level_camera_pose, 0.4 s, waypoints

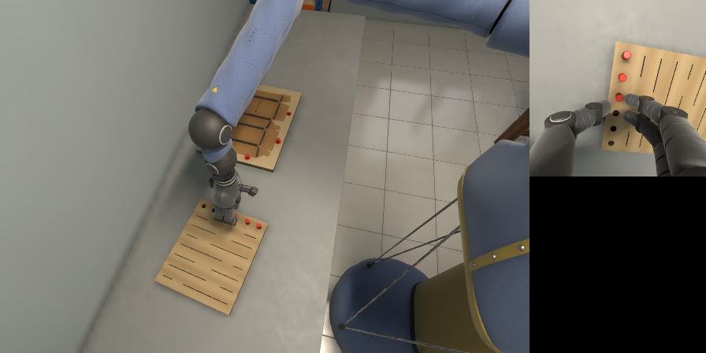R -132 841 373, -2 100 -7, -30 -7 -95, 20, tips 0 -22 176, 15 21 178, -15 20 178. Base. Camera 904, -3 86 50, 100 4 0
R467710343498600493470493405020t500500500i500500500m500500500 B500500500

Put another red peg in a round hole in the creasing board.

R466711342497600493470493405020m500499500
